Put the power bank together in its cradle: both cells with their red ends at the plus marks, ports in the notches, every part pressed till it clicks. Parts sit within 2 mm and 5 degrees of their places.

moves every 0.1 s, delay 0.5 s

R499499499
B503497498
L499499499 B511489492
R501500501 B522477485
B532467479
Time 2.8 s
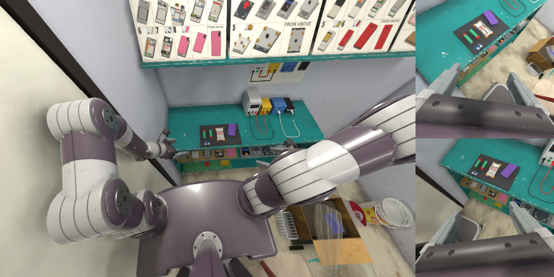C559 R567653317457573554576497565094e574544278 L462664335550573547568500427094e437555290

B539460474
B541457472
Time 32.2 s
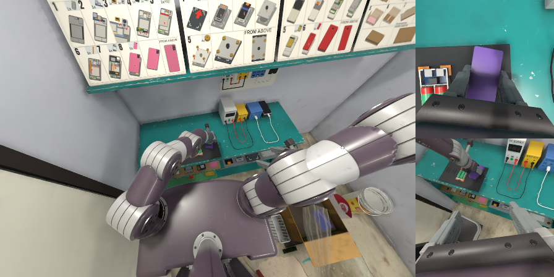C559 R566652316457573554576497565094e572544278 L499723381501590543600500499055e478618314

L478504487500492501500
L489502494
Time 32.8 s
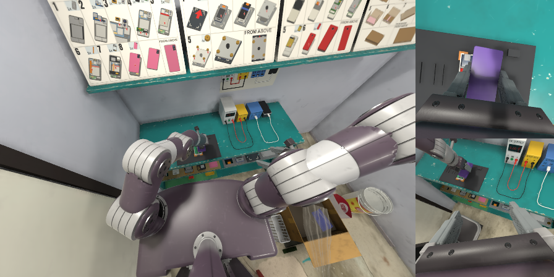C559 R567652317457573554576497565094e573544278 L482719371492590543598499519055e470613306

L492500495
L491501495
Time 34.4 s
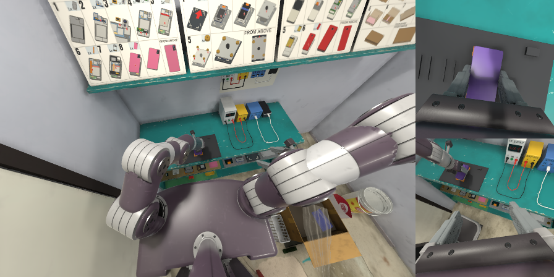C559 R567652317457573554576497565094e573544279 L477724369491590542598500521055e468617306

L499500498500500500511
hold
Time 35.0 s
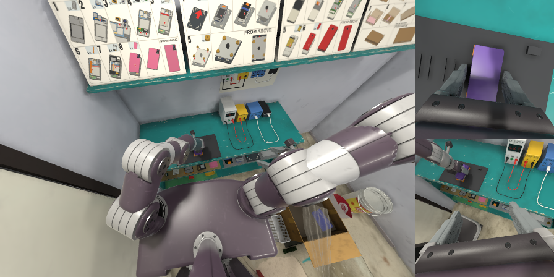C559 R567652316457573554576497565094e573544278 L477725368491590542598500521066e468617304

L499489499
L498484496
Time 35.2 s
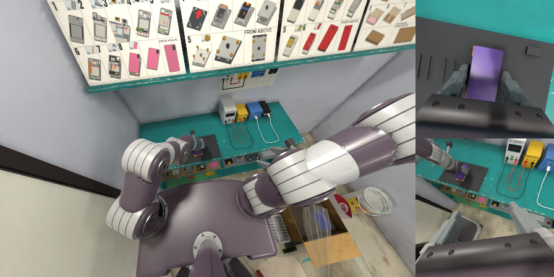C559 R567652316457573554576497565094e573544278 L477724368491590542598500521066e467617305

L496478489
L494472481
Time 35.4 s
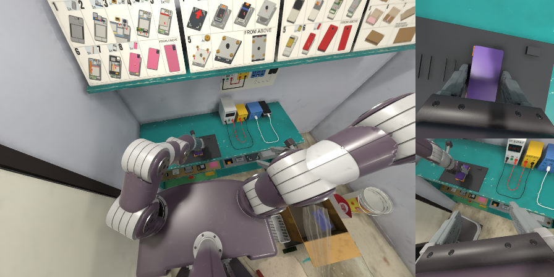C559 R567652317457573554576497565094e573544278 L477724368491590542598500521066e467616305

Re500500499 L491464473e495460482
Re499500500 L489459466e495451481
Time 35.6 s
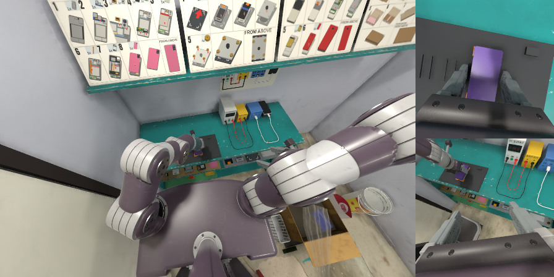C559 R567652316457573554576497565094e573544278 L477722367491590542598500521066e467615304

L489460464
L490465467
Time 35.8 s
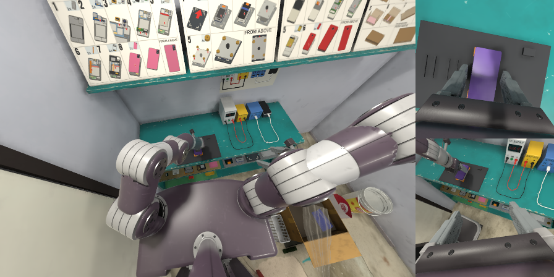C559 R567652316457573554576497565094e573544278 L477718366491590542598499521066e467610302

L492474476
L492486481
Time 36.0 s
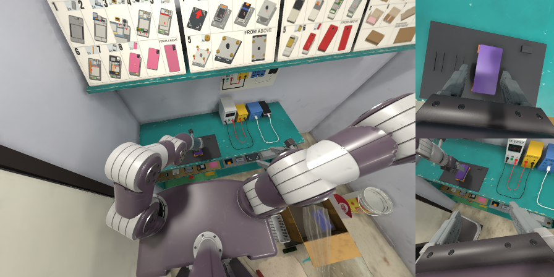C559 R567652316457573554576497565094e573544278 L475711361492590543598499521066e465603298

L495495489
hold
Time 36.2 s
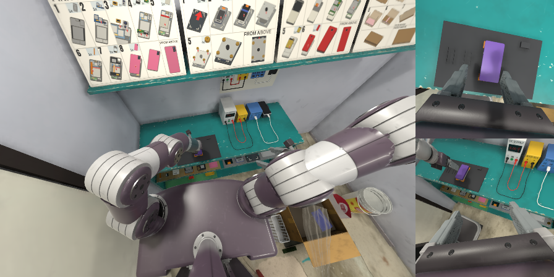C559 R567654317457573554576497565094e573546278 L473704353492590543598499521066e464594294

hold
hold
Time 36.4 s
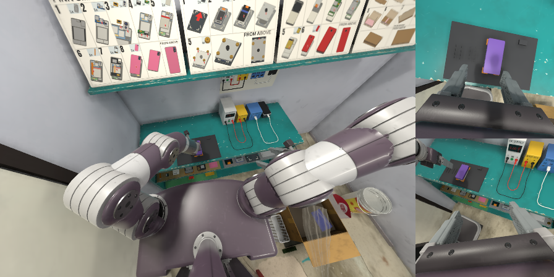C559 R567654317457573554576497565094e573546278 L472697349492590544598499521066e463587291

hold
hold
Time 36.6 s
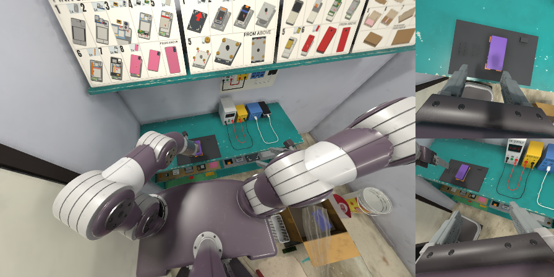C559 R567654317457573554576497565094e573546278 L471696346492590543598499521066e463584290

hold
hold
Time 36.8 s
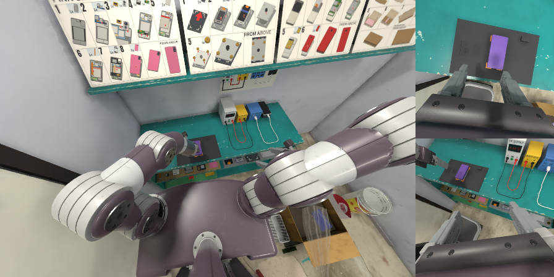C559 R567654317457573554576497565094e573546278 L471696346491590542598499521066e463584290

hold
hold
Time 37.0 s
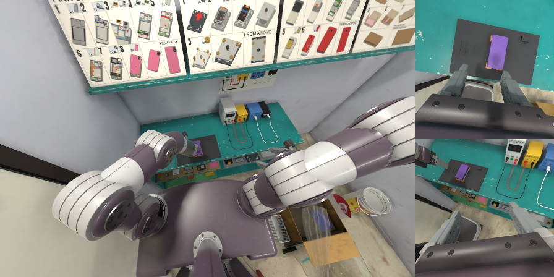C559 R567654317457573554576497565094e572546278 L471696346491590542598500521066e463584290

hold
hold
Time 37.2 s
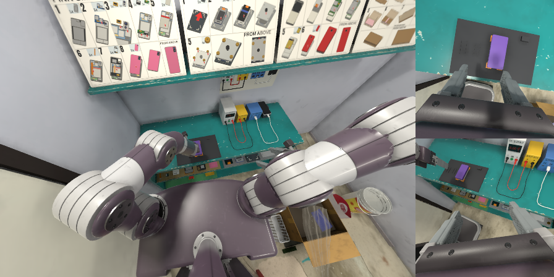C559 R567654317457573554576497565094e573546278 L471696346491590542598500521066e463584290

hold
hold
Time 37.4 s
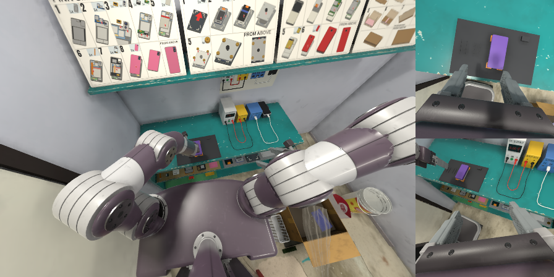C559 R567654317457573554576497565094e573546278 L471696346491590542598500521066e463584290

hold
hold
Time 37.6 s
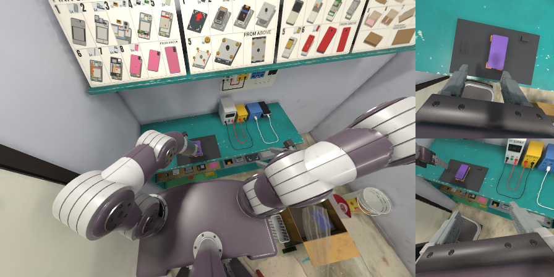C559 R567654317457573554576497565094e573546278 L471696346491590542598500521066e463584290

done
